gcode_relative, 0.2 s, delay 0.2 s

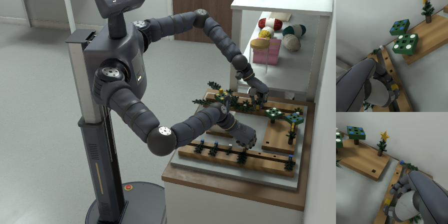R 576 -125 77, 4 27 -96, 99 -15 0, 15, tips 15 25 125, 15 68 126, 7 43 75, -10 40 66, -22 39 60. L 625 183 64, -2 -14 -99, -99 16 0, 1, tips 15 -34 124, 16 -57 126, 6 -44 70, -10 -40 63, -21 -40 57. Base. Camera 559 -1404 1100, -19 81 -56, 98 19 -5

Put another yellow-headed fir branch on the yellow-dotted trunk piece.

T2 G91 G1 X-17.2 Y-15.6 Z39.8 A0.5 B-0.1 C-5.3 S0.0
T2 M100 (middle) 0.2 -0.1 -2.0
T2 M100 (ring) 0.0 0.0 -1.9
T2 M100 (little) -0.3 -1.0 -1.2
